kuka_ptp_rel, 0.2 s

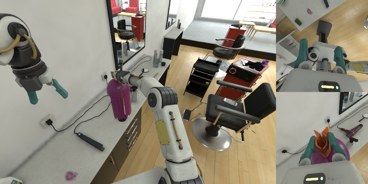R joints 9 51 23 66 146 3 14, 761 -90 517, 90 24 -36, 26 -96 1, 26. L joints 80 28 115 80 153 -110 -151, 371 160 726, 0 0 -100, 0 -100 0, 72. Torso joints 959. Camera 24 -25 997, 71 -22 -67, -30 -95 0

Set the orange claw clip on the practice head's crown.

R: PTP_REL {A1 -0.16, A2 0.57, A3 -0.26, A4 -0.29, A5 -0.06, A6 0.34, A7 0.04}
R: GRIP(20.5)
